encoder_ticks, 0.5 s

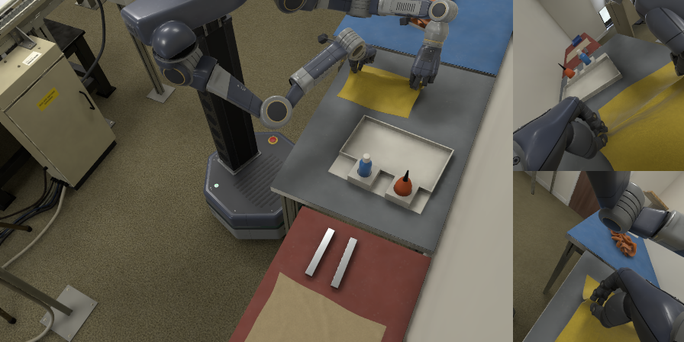R joints -30 66 -61 63 70 -68 -25, 296 311 61, -1 1 -100, -29 96 1, 0, tips 16 39 123, 23 51 125, 6 50 124, -10 43 56, -22 42 50. L joints 66 64 -61 69 91 -94 -71, 488 373 59, 0 -1 -100, -36 93 -1, 0, tips 16 -35 123, 23 -47 125, 7 -46 124, -10 -43 56, -22 -42 51. Torso joints 503. Base. Camera 991 -594 1135, -48 29 -82, 66 74 -13
1703,2800,1358,2764,2846,1278,1761,0,16,39,123,23,51,125,6,50,124,-10,43,56,-22,42,50,2800,2772,1353,2838,3078,982,1241,0,16,-35,123,23,-47,125,7,-46,124,-10,-43,56,-22,-42,51,503,0,0,2048

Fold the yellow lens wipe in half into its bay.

1712,2902,1387,2752,2903,1195,1779,0,17,52,118,21,42,122,6,43,121,-10,43,56,-21,42,50,2752,2874,1397,2821,3131,949,1332,0,17,-49,119,20,-39,121,6,-39,121,-11,-42,56,-21,-41,52,502,0,0,2048
